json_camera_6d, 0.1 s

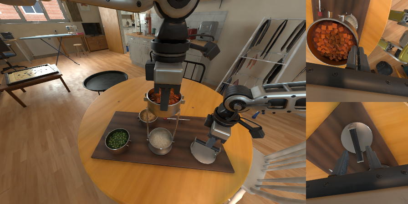R 232 152 414, 0 77 63, -51 55 -67, 41. L 30 8 276, 0 78 63, -10 63 -77, 4. Base. Camera 496, 0 -77 -63
{"right": {"position": [0.232, 0.152, 0.414], "rotation": [0.861, 0.321, -0.394, -0.508, 0.546, -0.667], "gripper": 0.041}, "left": {"position": [0.030, 0.008, 0.276], "rotation": [0.995, 0.067, -0.079, -0.103, 0.626, -0.773], "gripper": 0.004}, "base": [0.000, 0.000, 0.000]}

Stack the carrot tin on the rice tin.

{"right": {"position": [0.231, 0.152, 0.414], "rotation": [0.861, 0.321, -0.393, -0.508, 0.546, -0.666], "gripper": 0.041}, "left": {"position": [0.029, 0.016, 0.284], "rotation": [0.996, 0.057, -0.076, -0.094, 0.647, -0.757], "gripper": 0.000}, "base": [0.000, 0.000, 0.000]}
